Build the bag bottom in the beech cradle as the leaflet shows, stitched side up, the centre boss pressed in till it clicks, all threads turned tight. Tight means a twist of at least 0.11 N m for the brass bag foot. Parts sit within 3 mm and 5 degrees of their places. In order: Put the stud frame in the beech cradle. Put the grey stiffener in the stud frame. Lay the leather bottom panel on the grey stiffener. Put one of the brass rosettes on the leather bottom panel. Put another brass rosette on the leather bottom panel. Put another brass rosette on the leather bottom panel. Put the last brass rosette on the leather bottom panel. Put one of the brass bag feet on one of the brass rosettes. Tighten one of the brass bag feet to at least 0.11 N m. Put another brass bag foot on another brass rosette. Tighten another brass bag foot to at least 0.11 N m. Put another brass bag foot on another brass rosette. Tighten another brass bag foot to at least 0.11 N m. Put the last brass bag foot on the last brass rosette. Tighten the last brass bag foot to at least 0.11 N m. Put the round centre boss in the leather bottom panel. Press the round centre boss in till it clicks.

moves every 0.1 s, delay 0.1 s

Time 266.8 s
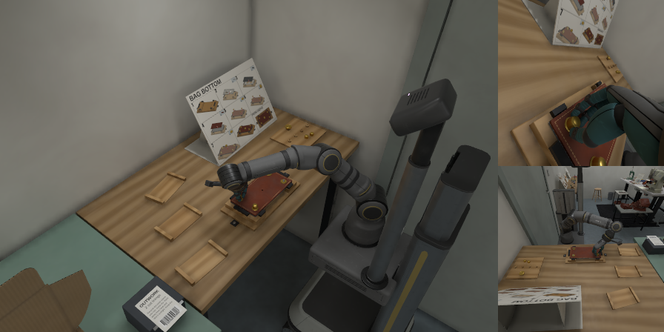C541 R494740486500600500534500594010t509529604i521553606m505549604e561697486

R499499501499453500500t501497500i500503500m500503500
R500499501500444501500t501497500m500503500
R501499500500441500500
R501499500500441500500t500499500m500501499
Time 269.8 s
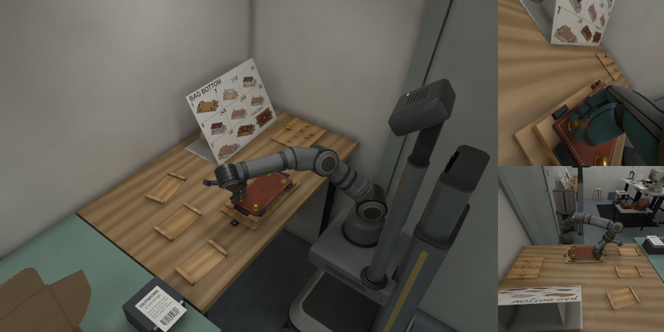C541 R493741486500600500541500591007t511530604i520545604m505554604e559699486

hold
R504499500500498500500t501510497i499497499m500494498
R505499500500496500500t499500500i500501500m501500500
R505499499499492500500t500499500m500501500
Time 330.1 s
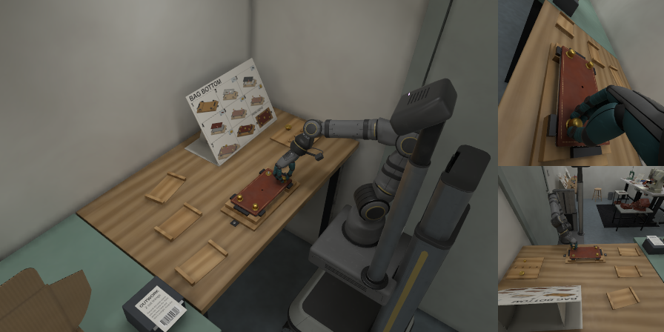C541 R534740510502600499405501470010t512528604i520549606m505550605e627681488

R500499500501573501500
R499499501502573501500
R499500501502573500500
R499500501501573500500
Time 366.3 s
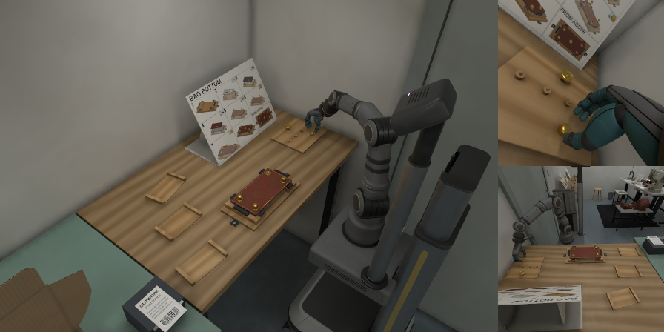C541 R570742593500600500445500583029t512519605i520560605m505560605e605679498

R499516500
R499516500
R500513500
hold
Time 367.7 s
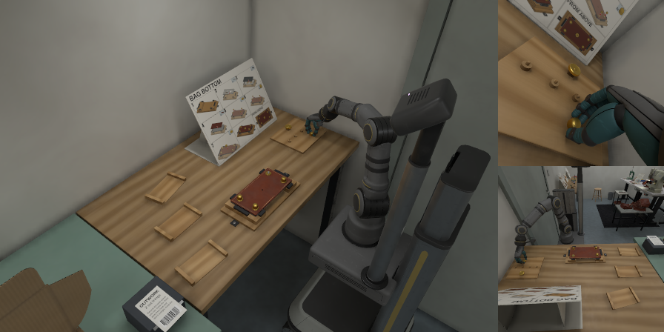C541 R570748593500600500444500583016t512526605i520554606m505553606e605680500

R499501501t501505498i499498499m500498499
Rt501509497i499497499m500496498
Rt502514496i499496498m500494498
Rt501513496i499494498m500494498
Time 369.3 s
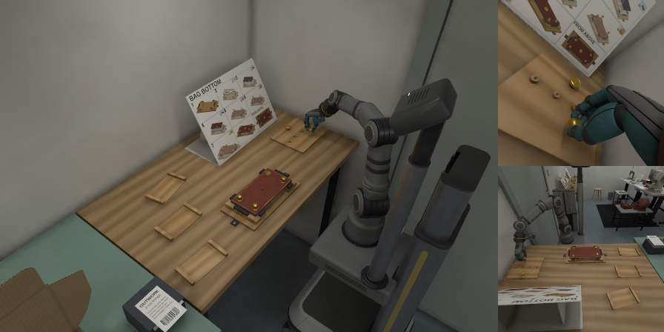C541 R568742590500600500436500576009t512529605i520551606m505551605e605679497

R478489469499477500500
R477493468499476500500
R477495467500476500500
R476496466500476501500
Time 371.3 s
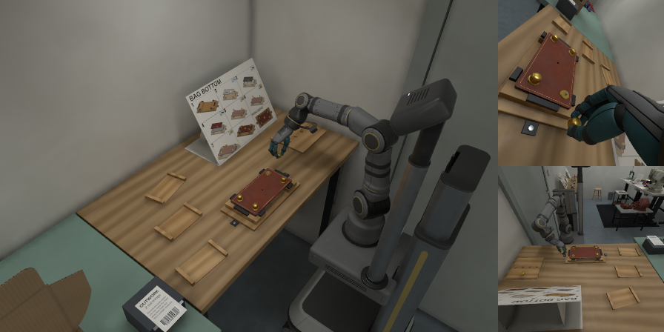C541 R530733534500600500412500452009t512529605i520551606m505551605e602678490

R478500468499478500500
R480500471499480500500
R485500478499484500500
R489500485500489500500t500511496i499493497m501495498
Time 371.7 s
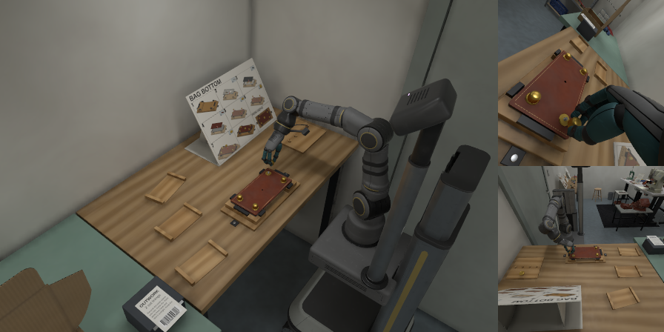C541 R523733523500600500426500432009t512529605i520551606m505551605e599679493

R494499492
hold
R499500499
hold
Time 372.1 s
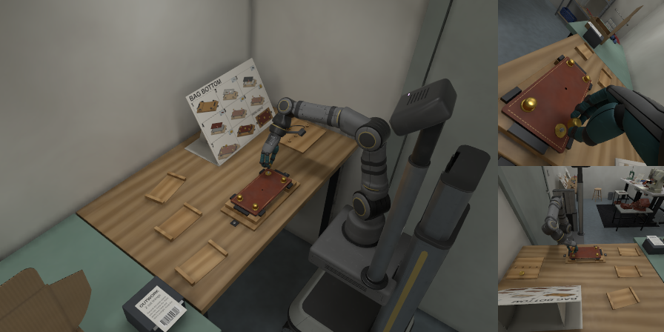C541 R520732520500600500431500427010t511528604i521550605m506551605e598679495

hold
hold
R500502501
R500504502
R500509502500500501500t503512497i498495499m499495498
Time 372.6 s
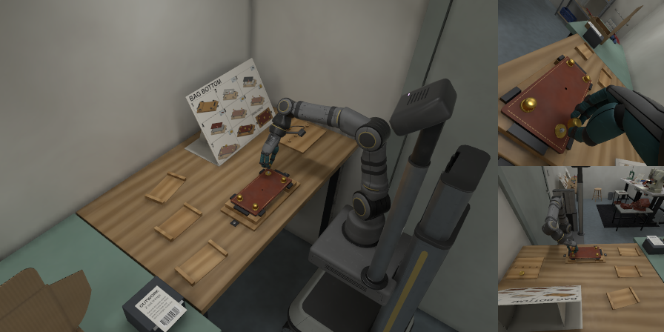C541 R520733520500600500431500427010t511528604i521550605m506551605e598679495

R500513502
R500515501
R500513501
R500510501
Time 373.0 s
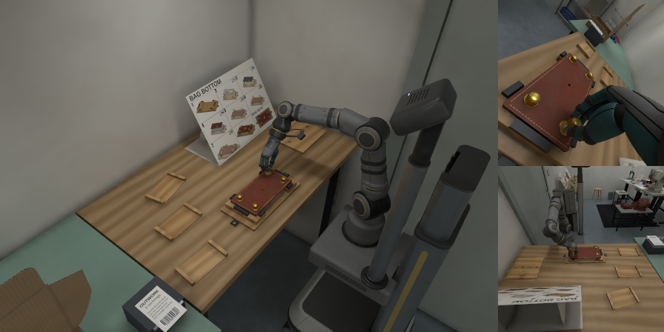C541 R520736521500600500431500427010t512529605i520551605m505551605e598679495

R500507501
hold
hold
R500501500
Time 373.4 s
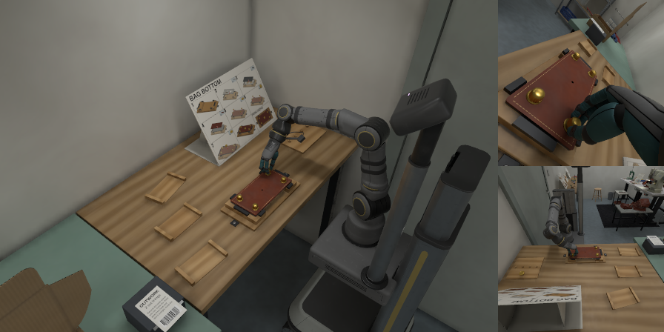C541 R520739521500600500431500427010t513529605i520552606m505551605e598680496

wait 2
Rt501513495i499492497m500495498
Rt501514495
Rm500494498
hold
Re496500497
hold
R500500500500503500500
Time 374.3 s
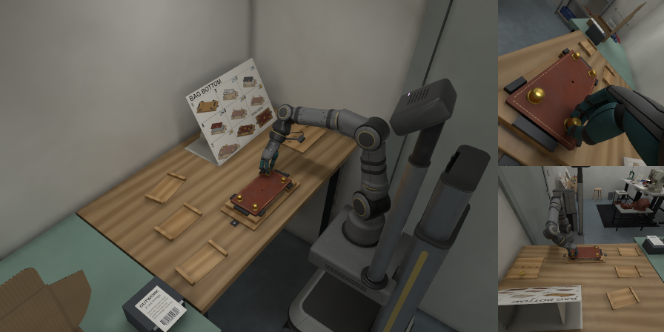C541 R520739521499600500431500427009t513529605i521551605m505550605e597680495

R500500500500511499500
R499499500500527499500
R499499500500546499500
R500499500500561500500
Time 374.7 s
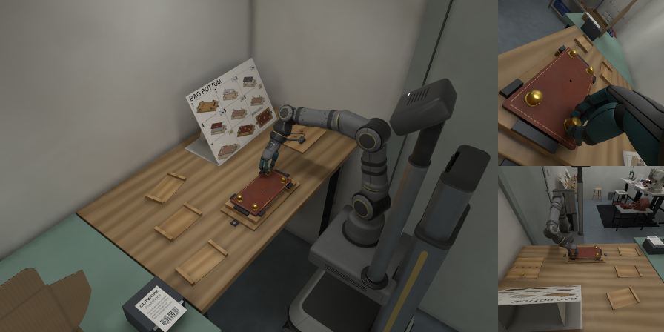C541 R520739521500600500424500435009t512529605i521551605m505550605e599679492

R500500500500569500500e535498456
R500499500500572500500
R499499499500572501500
R499499499501571501500e503507455
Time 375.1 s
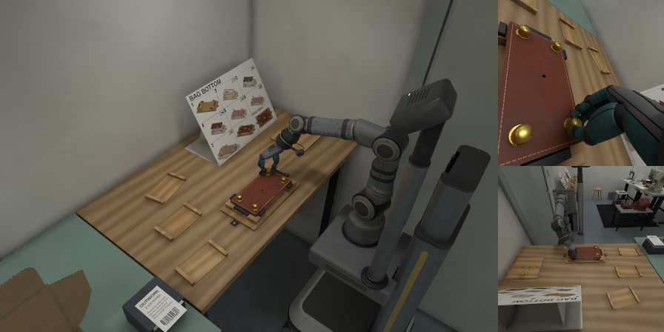C541 R521740520502600499400502502009t512529605i521550605m505550605e609678479

R498499500501570501500
R498499500501571501500
R498499501502572500500e459514461
R498498502502573500500
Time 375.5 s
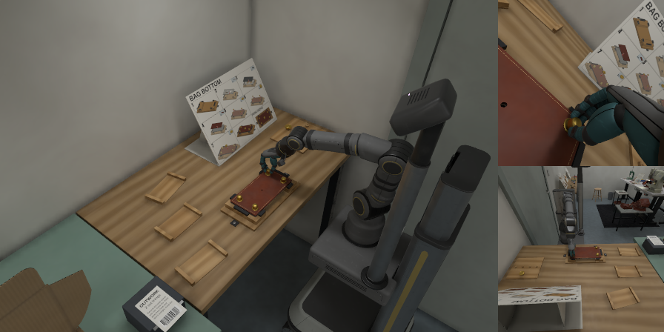C541 R520740520501600498431502573009t511529604i521550605m505551606e607680465

R499499502501574500500e436525471
R499500502501575500500
R499501502500575499500
R499502502500574499500t504515495
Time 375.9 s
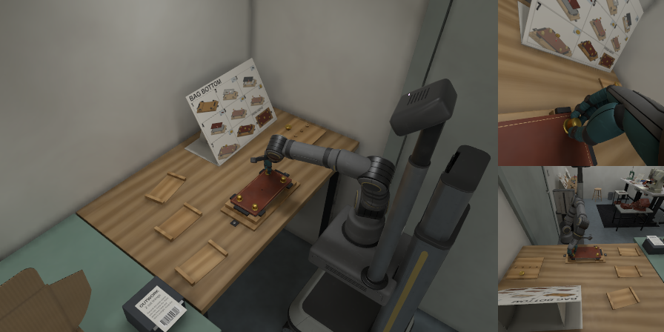C541 R520739520499600500507500600009t511529605i521550605m505551606e589687455

R499502502499574499500e429537522
R499502502499565499500
R499501502499544499500
hold
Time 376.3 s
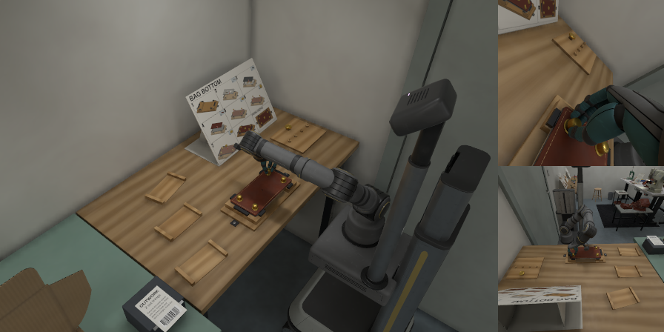C541 R520739520499600500578500563009t511529605i521550605m505551606e566699458

hold
Rt505514495i498493498m500492496
hold
Rt505512496i498494498m500493497
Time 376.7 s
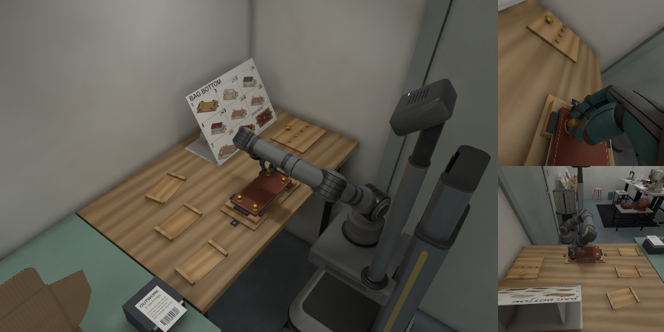C541 R520740520500600500588500547009t511529604i521550605m505551606e562702461

Rt502505499i499497499m500497499
Rt499500500i500500499m499500500
Rt499499500i500501500m500501500
Rt500498500i500502500m500502500
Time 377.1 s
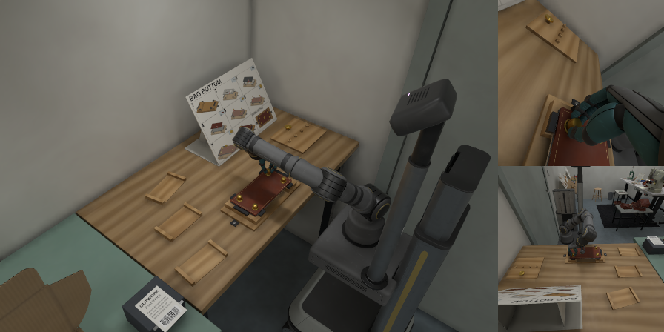C541 R520740520500600500589500546011t510528605i520551605m505552606e562702461

Rt501498500i500502500m500502500
Rt501495500i500504500m500504500
Rt501496500i500504500
Rt501497500i500502500m500502499
Rt501499500
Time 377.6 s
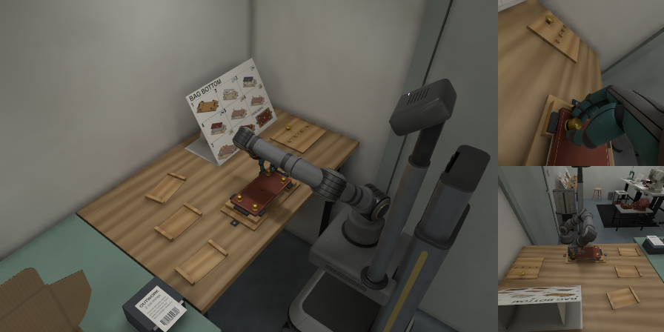C541 R520740520500600500588500547021t511523605i521556605m505557606e562702462

Rt501500500m500499500
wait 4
R501499501
hold
hold
R502500502500493500500
R502500502500482500500
R502499501500464500500e531479483
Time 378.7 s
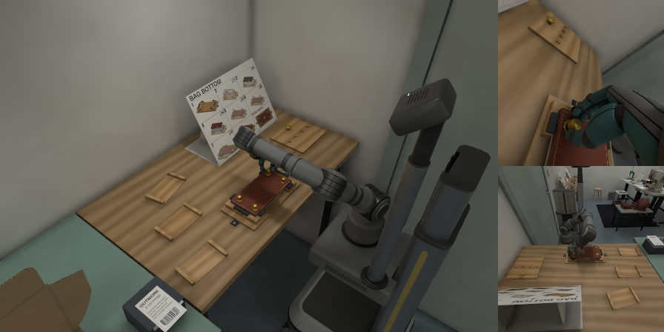C541 R520740520500600500587500550020t512523605i521556605m505556606e562702461

R501499501500448501500
R501499501500437501500
R501500501500432500500
R500500500500430500500
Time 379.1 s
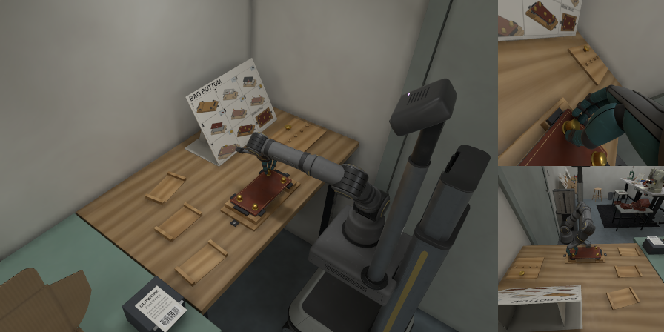C541 R520739521499600499546501589020t512523605i521556605m505556606e575694456

R500501500500429500500
R500503500500429500500
R500504501501430500500
R499503500501430500500
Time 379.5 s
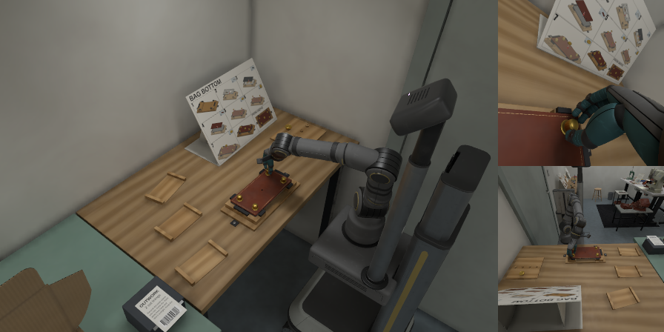C541 R520739521500600499468501595020t512523605i521556605m505556606e598682460

R500501501501430500500
R500500502500431501500
R500500503500432501500
R499500502500432501500
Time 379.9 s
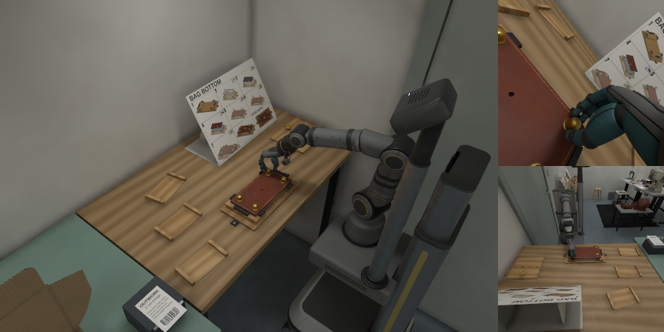C541 R521740520501600499410501545020t512523605i521556605m505556606e611679471

R499499502500431501500
R498498501499430502500
R499497501499429502500
R499497501498429502500
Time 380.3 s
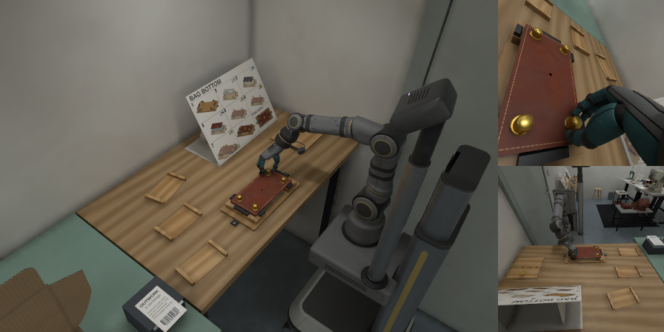C541 R520740521502600500405502469020t512523605i521556605m505556606e606677484

R500498501499429501500
R500498501498429501500
R500498501499429500500
R500498501499430500500
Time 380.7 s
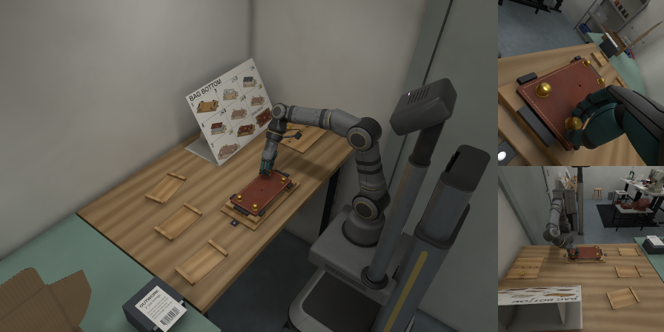C541 R520740521500600501456501410020t512523605i521556605m505556606e592681497

R500499501499432500500
R500499501499450500500
hold
hold
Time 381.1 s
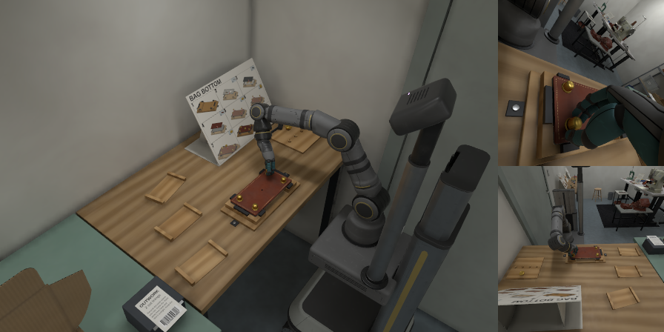C541 R520740521500600500524500403020t512523605i521556605m505556606e579689506

R501499500500497500500
hold
hold
hold
R500499501500501500500t500506500i499496501m500494500
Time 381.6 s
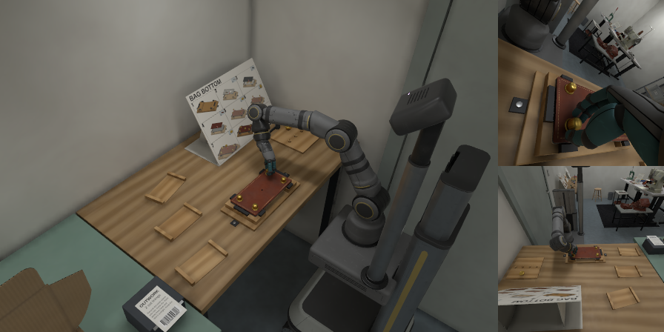C541 R520740521500600500529500404020t512523605i521556605m505556606e577690506

R500499501500502500500i499496501
R500499501500504500500t500506500i500495500m500494500
R501500500500506500500i500492499m500499499
R501500501500509500500t501504499i500496499m500497498
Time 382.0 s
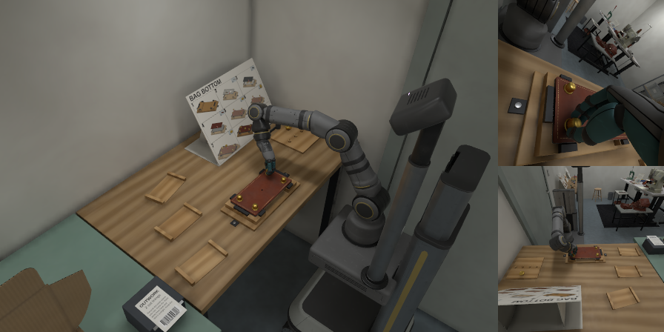C541 R520739521500600500526500403013t512527605i520552606m505552607e577689506

R500500501500513500500t501510497i499495498m500494497
R500500501500524500500t502512496
R500500501500537500500i499495498
R501499501500552500500m500493498
